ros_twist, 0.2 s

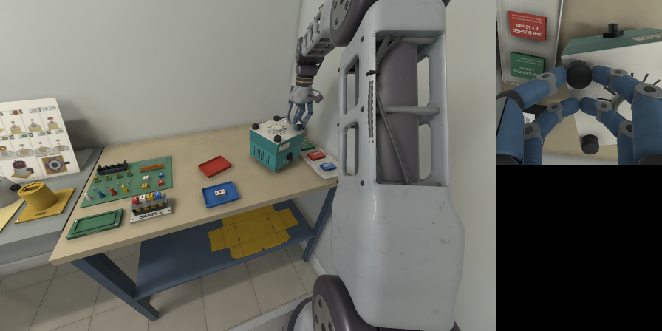R 899 -247 174, 0 0 -100, -23 97 0, 22, tips 18 -19 147, 18 20 146, -18 7 143, -18 -7 143. Base. Head -19 39. Camera 321 162 503, 74 -26 -63, -33 -94 0

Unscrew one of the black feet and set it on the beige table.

twist: {linear: {x: -0.001, y: -0.001, z: 0.043}, angular: {x: 0.00, y: 0.00, z: 0.00}}
gripper: {position: 0.007}
thumb: {thumb_x: 0.000, thumb_y: 0.000, thumb_z: 0.000}
index: {index_x: 0.000, index_y: 0.006, index_z: 0.004}
middle: {middle_x: 0.000, middle_y: 0.006, middle_z: -0.003}
ring: {ring_x: 0.000, ring_y: -0.005, ring_z: 0.007}
cmd_vel: {linear: {x: 0.000, y: 0.000}, angular: {z: 0.00}}
head: {pan: 0.00, tilt: 0.00}
